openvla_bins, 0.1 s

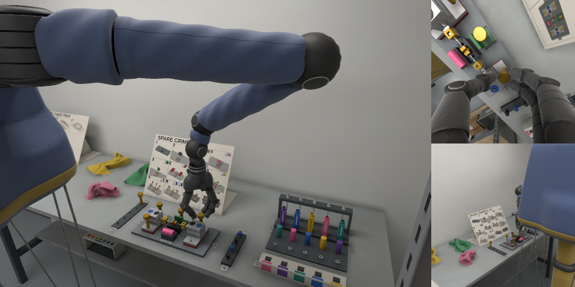R -60 261 1058, 2 92 38, 90 -18 39, 25, tips 0 -24 177, 15 23 178, -15 23 178. Base. Camera 1543, -3 -92 -38

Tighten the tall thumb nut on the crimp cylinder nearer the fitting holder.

128 128 128 128 134 131 30 128 128 128 128 128 128 128 128 128 128 128 128
